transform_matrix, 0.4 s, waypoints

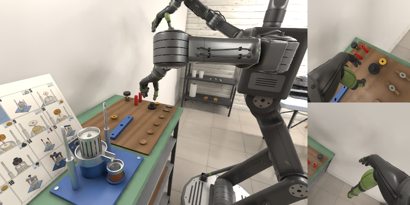R 548 -222 416, 0 0 -100, 100 0 0, 96, tips 15 -12 123, 21 106 124, 4 106 125, -13 107 122, -28 104 102. L 495 74 93, -2 0 -100, -95 32 1, 48, tips 15 -15 124, 24 -78 125, 6 -78 125, -10 -40 67, -22 -39 59. Base. Camera 193 816 416, 32 -85 -41, -93 -37 4
right matrix: 0.000 1.000 -0.002 0.548 1.000 0.000 0.000 -0.222 0.000 -0.002 -1.000 0.416; gripper: 0.096; thumb: 0.015 -0.012 0.123; index: 0.021 0.106 0.124; middle: 0.004 0.106 0.125; ring: -0.013 0.107 0.122; little: -0.028 0.104 0.102
left matrix: -0.320 -0.947 -0.016 0.495 -0.948 0.320 0.000 0.074 0.005 0.015 -1.000 0.093; gripper: 0.048; thumb: 0.015 -0.015 0.124; index: 0.024 -0.078 0.125; middle: 0.006 -0.078 0.125; ring: -0.010 -0.040 0.067; little: -0.022 -0.039 0.059
base: 0.000 0.000 0.000

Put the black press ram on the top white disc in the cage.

right matrix: 0.000 1.000 -0.002 0.548 1.000 0.000 -0.001 -0.223 -0.001 -0.002 -1.000 0.415
left matrix: -0.334 -0.943 -0.009 0.494 -0.943 0.334 -0.003 0.038 0.006 0.008 -1.000 0.070; index: 0.024 -0.079 0.125; ring: -0.010 -0.040 0.066; little: -0.021 -0.039 0.059
